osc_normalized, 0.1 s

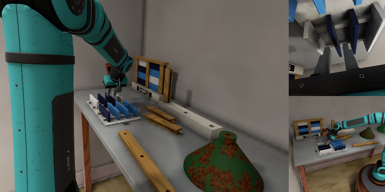R 612 397 72, 22 53 -82, -92 39 0, 26. Base. Camera -67 -318 371, 77 57 -30, 60 -80 5

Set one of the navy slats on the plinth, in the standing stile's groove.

[0.015, 0.026, -0.042, 0.000, 0.000, 0.000, 0.53, 0.000, 0.000, 0.000]
